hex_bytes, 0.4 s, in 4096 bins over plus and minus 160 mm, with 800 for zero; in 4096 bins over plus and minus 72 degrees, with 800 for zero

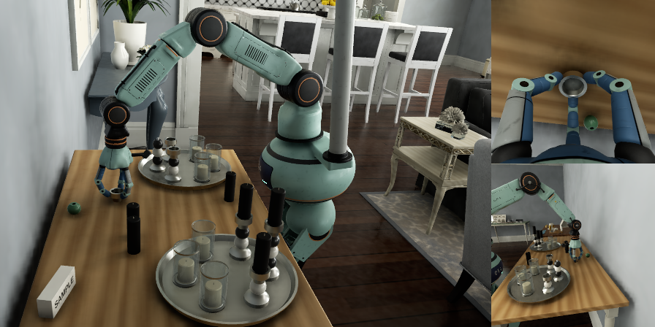R -333 620 1167, 0 100 0, -10 0 -100, 37, tips 0 -27 146, 23 13 146, -23 13 146. Base. Camera 650, 4 39 92, 100 -9 0

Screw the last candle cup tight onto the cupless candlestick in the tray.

8018007C48008007E4D8E8008237F87D77F07EB82A7E27EB800800800
